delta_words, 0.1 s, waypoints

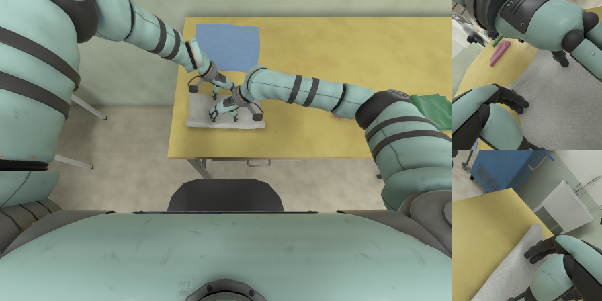R -4 506 296, -1 100 0, -100 -1 1, 70, tips 13 -2 105, 18 80 105, 4 81 105. L -2 507 394, 2 100 0, -100 2 1, 70, tips 13 2 104, 18 -80 105, 3 -80 105. Base. Head 0 63. Camera 1325, 0 95 32, 100 0 0

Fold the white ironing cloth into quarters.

R down 8 tipaway 0 close 1t500501500i500500500m500500500 L down 8 close 1t500500500i500500500m500500500 B500501500 E500499
